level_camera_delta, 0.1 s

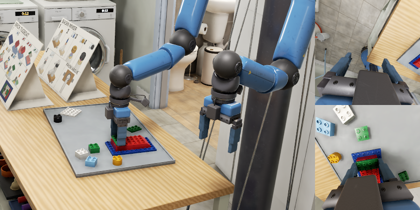R -85 754 1539, 0 100 0, -36 0 93, 63. L 209 601 1244, 0 100 0, -70 0 72, 94. Base. Camera 808, 3 38 93, 100 -7 0

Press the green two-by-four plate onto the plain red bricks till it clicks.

R500505500500500500488 L500500500 B500500500
